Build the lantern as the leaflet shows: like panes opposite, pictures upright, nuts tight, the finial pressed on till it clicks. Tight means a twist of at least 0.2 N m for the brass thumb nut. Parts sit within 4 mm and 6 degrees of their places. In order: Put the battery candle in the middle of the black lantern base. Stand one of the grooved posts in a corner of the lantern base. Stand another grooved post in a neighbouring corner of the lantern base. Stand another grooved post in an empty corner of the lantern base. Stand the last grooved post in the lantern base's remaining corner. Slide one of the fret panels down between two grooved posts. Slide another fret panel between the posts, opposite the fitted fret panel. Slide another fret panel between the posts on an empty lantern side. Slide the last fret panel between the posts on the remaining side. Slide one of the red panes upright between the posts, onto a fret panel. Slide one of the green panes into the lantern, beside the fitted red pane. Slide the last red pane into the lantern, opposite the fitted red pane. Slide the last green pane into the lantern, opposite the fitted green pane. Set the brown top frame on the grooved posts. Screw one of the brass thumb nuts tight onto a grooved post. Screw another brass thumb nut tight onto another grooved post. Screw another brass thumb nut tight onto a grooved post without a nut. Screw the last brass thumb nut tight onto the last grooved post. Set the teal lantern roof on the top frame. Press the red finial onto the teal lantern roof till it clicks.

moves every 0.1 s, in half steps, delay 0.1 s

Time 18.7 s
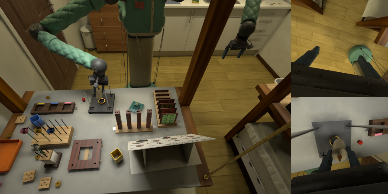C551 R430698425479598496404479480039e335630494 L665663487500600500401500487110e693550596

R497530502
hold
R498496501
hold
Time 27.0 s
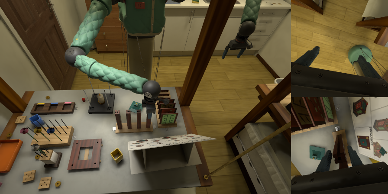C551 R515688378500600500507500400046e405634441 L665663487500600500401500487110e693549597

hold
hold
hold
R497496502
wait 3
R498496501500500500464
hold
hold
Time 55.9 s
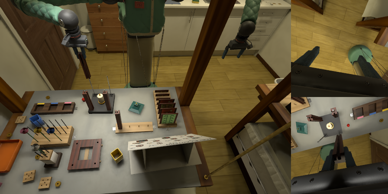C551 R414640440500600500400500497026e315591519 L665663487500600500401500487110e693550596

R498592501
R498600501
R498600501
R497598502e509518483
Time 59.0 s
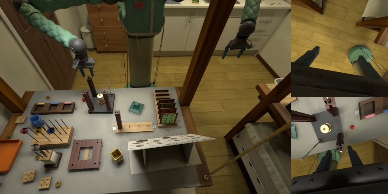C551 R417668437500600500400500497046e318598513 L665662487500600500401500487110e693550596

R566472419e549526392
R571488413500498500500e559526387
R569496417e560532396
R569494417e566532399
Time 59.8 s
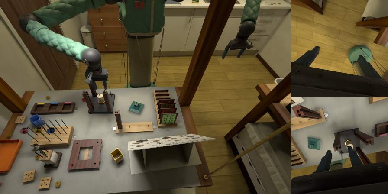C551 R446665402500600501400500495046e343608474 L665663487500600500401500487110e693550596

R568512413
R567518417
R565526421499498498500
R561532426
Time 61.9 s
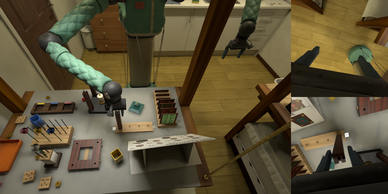C551 R469688375500600500400500492046e370621454 L665663487500600500401500487110e693549597

hold
hold
hold
hold
hold
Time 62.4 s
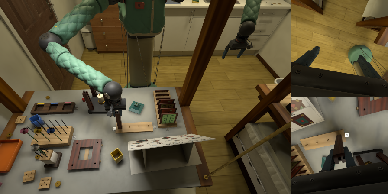C551 R469688375500600500400500492026e370621454 L665663487500600500401500487110e693549597

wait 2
R497476502
R497454502
R497424502e504470489
R498408507500498500500e501460489
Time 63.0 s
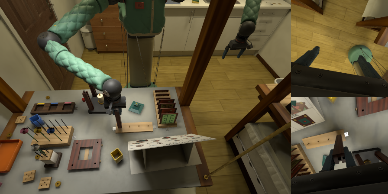C551 R469680375500600500400500492026e369618453 L665663487500600500401500487110e693549597

R494394518500490500500
R489392532500482500500
R485394542500474500500
R480398549502468499500
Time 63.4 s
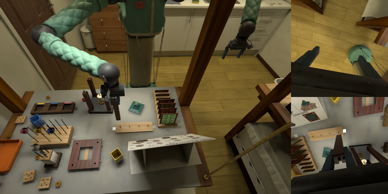C551 R467659380499600499402499481026e364608455 L665663487500600500401500487110e693549597

R479400555502464499500
R478404556502464499500
R479404557500462500500
R477410564501460502500
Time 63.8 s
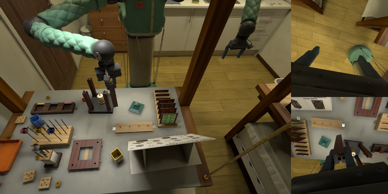C551 R463638391500600499410500456026e356600459 L665663487500600500401500487110e693549597

R473424575501452502500e470468524
R467442587502444499500e459470535
R465466597502436499500
R462486607503432500500
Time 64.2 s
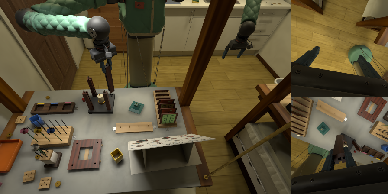C551 R457627409500600499435499424026e346594468 L665663487500600500401500487110e693550597

R461492605503432500500
R462502604503432500500
R462508604502432499500
R468516595500438500500e461498557
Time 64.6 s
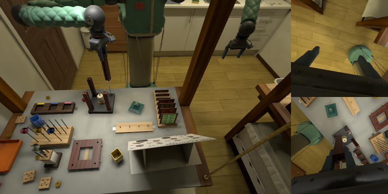C551 R449626430500600500478500402026e335594481 L665663487500600500401500487110e693550597

R473524572500452500500
R484530544503472500500
R491522520503486500500
R496508508
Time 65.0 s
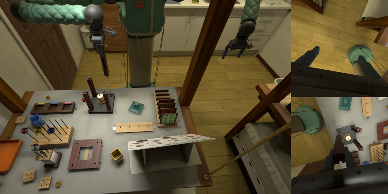C551 R445632441500600500502500400026e330594488 L665663487500600500401500487110e693550596

hold
hold
hold
hold
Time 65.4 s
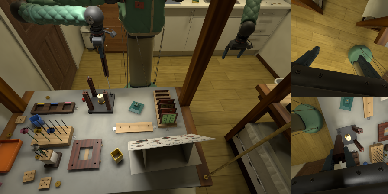C551 R445632441500600500503500400026e330594489 L665663487500600500401500487110e693550596

hold
R497498502
hold
R497498502
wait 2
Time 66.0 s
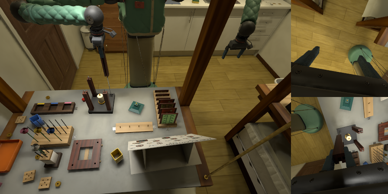C551 R445632441500600500503500400026e330594489 L665663487500600500401500487110e693550596

R497500502
R496504501
R496508501
R497508500
R498508501
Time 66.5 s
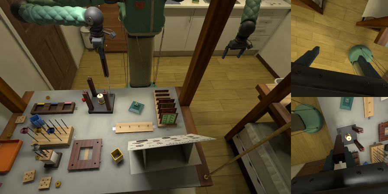C551 R445634441500600500503500400026e330595489 L665663487500600500401500487110e693550596

R497508502
hold
hold
hold
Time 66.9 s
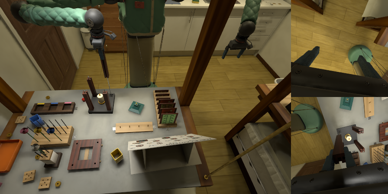C551 R445635441500600500503500400026e329595490 L665663487500600500401500487110e693550596

R498522501
R498552501
R497578502
R497592502
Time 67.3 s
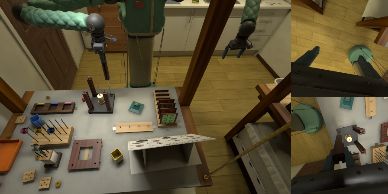C551 R445645441500600500503500400026e329599490 L665663487500600500401500487110e693550596

R497602502e501530502
R498602504
R498602504
R497598502
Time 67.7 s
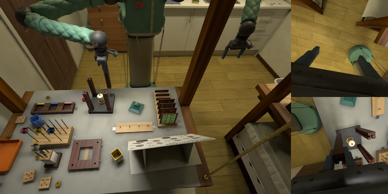C551 R445667441500600500503500400026e330605491 L665663487500600500401500487110e693550596

R498590501
R498580501
R497560502
R497544502
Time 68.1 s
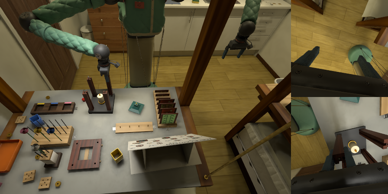C551 R445684441500600500503500400026e331612492 L665663487500600500401500487110e693550596

R497520502
hold
hold
R498500501500500500520
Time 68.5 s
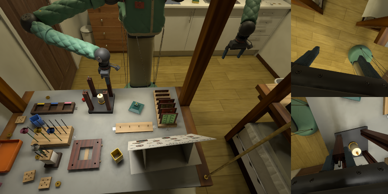C551 R445687441500600500503500400026e331613492 L665663487500600500401500487110e693550596

hold
hold
hold
hold
hold
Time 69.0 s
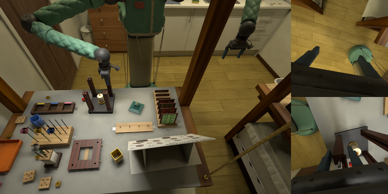C551 R445687441500600500503500400046e331613492 L665663487500600500401500487110e693550596

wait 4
R498498501
hold
R498498501
hold
R498498501
Re504496492
Re503482488
Re503476485
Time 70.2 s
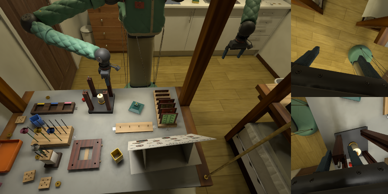C551 R445687441500600500503500400046e331611491 L665663487500600500401500487110e693550596

Re505474483
Re505474483
Re505472483
Re505472483
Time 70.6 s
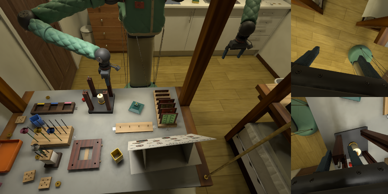C551 R445687440500600500503500400046e331605488 L665663487500600500401500487110e693550596

Re506470482
Re506470482
hold
Re506486488
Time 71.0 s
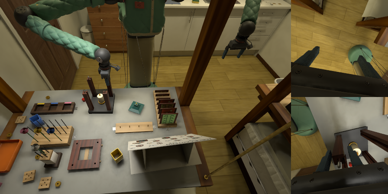C551 R445687440500600500503500400046e332600486 L665663487500600500401500487110e693550596

hold
hold
hold
R498474501500500500496
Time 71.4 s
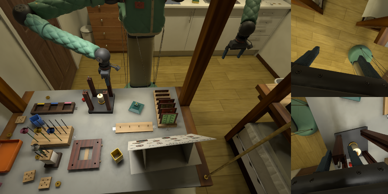C551 R445687441500600500503500400046e332598486 L665663487500600500401500487110e693550596

R498444501
R501414502
R511402504
R543418506
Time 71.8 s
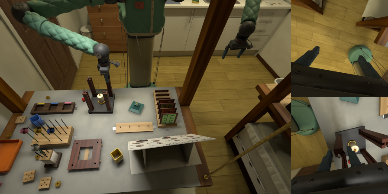C551 R446674440500600500503500400042e331594487 L665663487500600500401500487110e693550597

R578452512e550492427
R602492513500498500500e572504404
R610520513e586518399
R605536514e591528405
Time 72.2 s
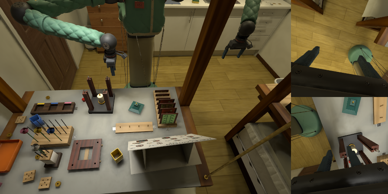C551 R463667443500600500504500400042e344594470 L665663487500600500401500487110e693550596

R601542514e590532414
R601546517499498498500
R599546516
R601548514
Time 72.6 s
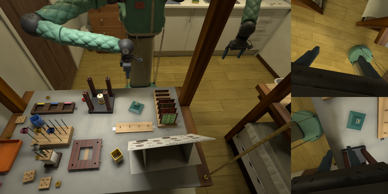C551 R485677445499600500505500400042e364602453 L665663487500600500401500487110e693550597

R600546513502498499500e606540437
R604548515e611540440
R602544513499498498500
R604548515
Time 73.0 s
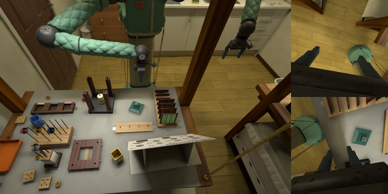C551 R507687448499600501505501400042e386610442 L665663487500600500401500487110e693550596

R600544513499498498500
R598546514
R598548514e613542475
R598554514499498498500
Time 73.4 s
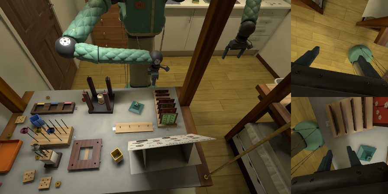C551 R529697451499600500507501400042e408620435 L665663487500600500401500487110e693549597

R591558512
R560554508
R536546507
R512526503
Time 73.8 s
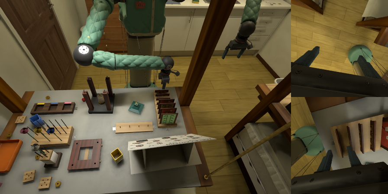C551 R545710453499600500507500400042e424628435 L665663487500600500401500487110e693549596

hold
hold
hold
R499512498500500500484
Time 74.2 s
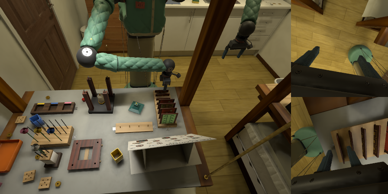C551 R546712453500600500507500400042e424629435 L665663487500600500401500487110e693549597

R500526497
R499534498
R498528501
R497518502
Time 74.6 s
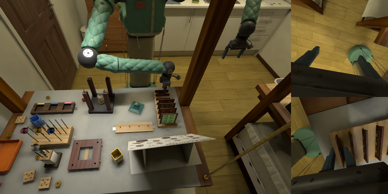C551 R547718453500600500507500400026e425632436 L665663487500600500401500487110e693549597

hold
hold
hold
hold
R498496501500500500474
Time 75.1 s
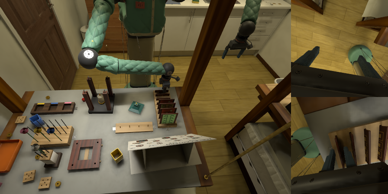C551 R546719453500600500507500400026e425633436 L665663487500600500401500487110e693549597

hold
hold
hold
hold
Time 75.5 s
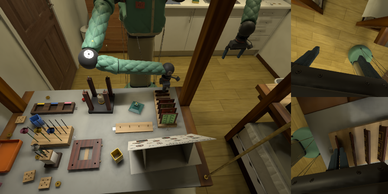C551 R546719453500600500507500400004e425633436 L665663487500600500401500487110e693549597

hold
R498478501
R498454501
R498426501
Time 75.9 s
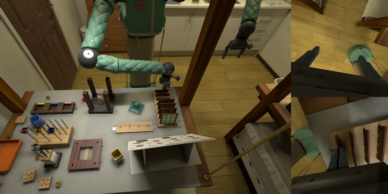C551 R547715453500600500507500400004e425631435 L665663487500600500401500487110e693549597

R491406502e498450484
R469398499e476440486
R446406497
R424418494
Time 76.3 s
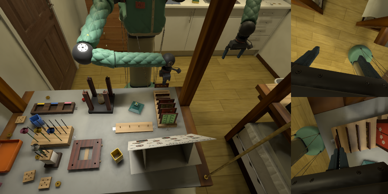C551 R541696452500600500507500400004e417619433 L665663487500600500401500487110e693549597

R411430494500502500500
R403438493
R403444493
R404444492
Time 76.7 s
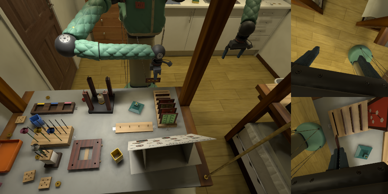C551 R521682450500600499506499400004e397610437 L665663487500600500401500487110e693549597

R404444492501502502500e412456531
R403444493e412456537
R399442491e405454545
R400444493
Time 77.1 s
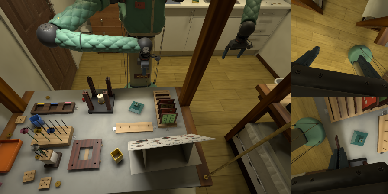C551 R501671448500600500506500400004e376601446 L665663487500600500401500487110e693549597

R400444493500502500500
R399446491
R399448491
R393458491e416472574
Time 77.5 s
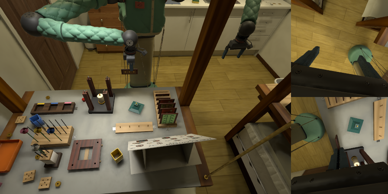C551 R480660445500600500505500400004e355594460 L665663487500600500401500487110e693549597

R391470492500502500500e417476582
R389482491e425484585
R387490490
R387500490501502502500
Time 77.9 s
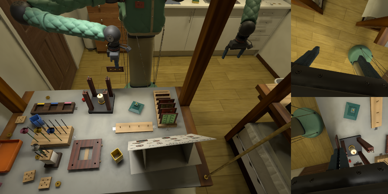C551 R457655443501600500504500400004e336590479 L665663487500600500401500487110e693549596

R390508490
R399524491
R413538493
R443546496
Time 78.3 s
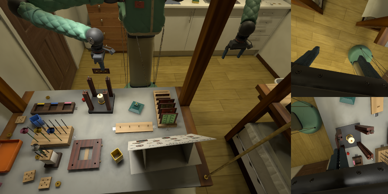C551 R437660441500600501503501400004e325591497 L665663487500600500401500487110e693550596

R473544498
R493526501
R498510501
hold
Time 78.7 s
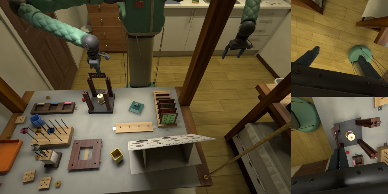C551 R433667440500600501503501400004e323592500 L665663487500600500401500487110e693550596

hold
R498496504
hold
hold
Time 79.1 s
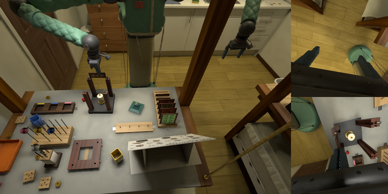C551 R433667440500600500503500400004e323592500 L665663487500600500401500487110e693550596

hold
R500498503
hold
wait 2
R495502504
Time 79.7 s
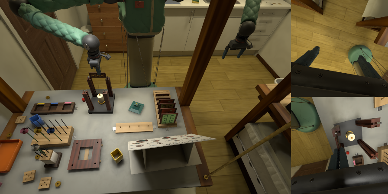C551 R433667440500600500503500400004e324592500 L665663487500600500401500487110e693550596

R495506504e502494493
R497506502e502498493
R498502501e504502492
R497504502
